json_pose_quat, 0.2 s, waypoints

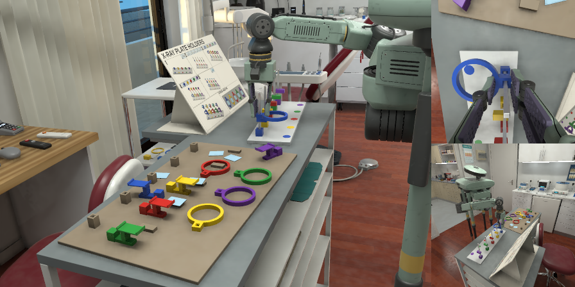R 634 -37 93, 2 1 -100, 89 46 2, 25. Base. Camera -137 894 468, 67 -64 -37, -71 -70 -7
{"arm": {"position": [0.634, -0.037, 0.093], "rotation": [0.004, 0.520, 0.854, 0.011], "gripper": 0.025}, "base": [0.000, 0.000, 0.000]}

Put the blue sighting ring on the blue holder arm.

{"arm": {"position": [0.634, -0.037, 0.092], "rotation": [0.003, 0.519, 0.854, 0.010], "gripper": 0.016}}
